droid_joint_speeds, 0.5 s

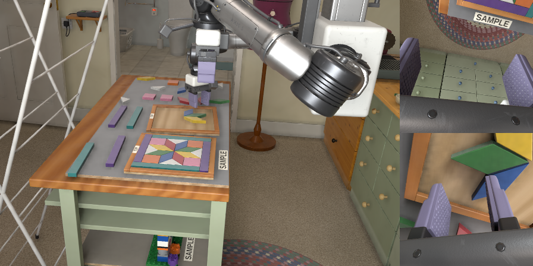R joints 81 28 -85 115 83 -93 -41, 434 -58 922, 0 1 -100, 80 60 0, 41. L joints 114 68 -85 111 109 -112 47, 420 368 1156, 0 0 -100, 0 -100 0, 94. Torso joints 269. Base. Camera 430 1311 1419, 0 -91 -41, -100 -2 5

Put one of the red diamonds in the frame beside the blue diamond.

[-0.07, 0.62, 0.07, 0.22, 0.00, 0.03, 0.01, 0.56, 0.00, 0.00, 0.00, 0.00, 0.00, 0.00, 0.00, 0.00, 0.000, 0.000, 0.000, 0.000]
